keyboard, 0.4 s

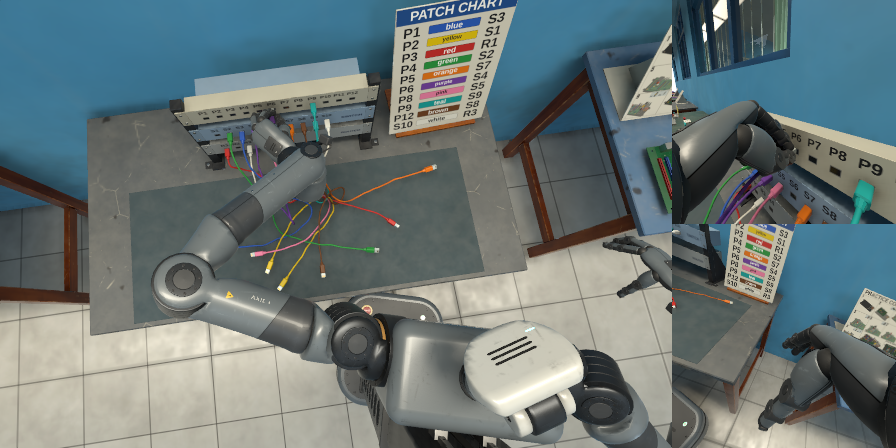R 676 972 102, -30 95 -4, -6 2 100, 96, tips 17 -13 122, 29 106 123, 6 107 125, -18 107 121. L -157 893 462, -7 63 77, 86 43 -27, 1, tips 19 -37 123, 24 -50 123, 6 -59 124, -14 -42 56. Base. Camera 1196, 0 98 21, 100 0 0

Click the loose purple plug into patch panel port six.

R> d1 s1 L> r1 e1 x1 thumb 0 4 2 index 0 -3 0 middle 0 -2 2
